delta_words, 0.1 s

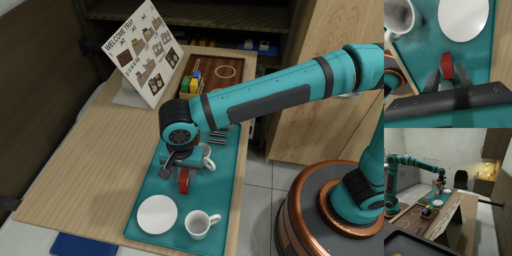R -47 649 401, 0 100 0, -98 0 19, 39. Camera 727, -3 74 67, 100 4 0

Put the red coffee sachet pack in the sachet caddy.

R right 0 close 3
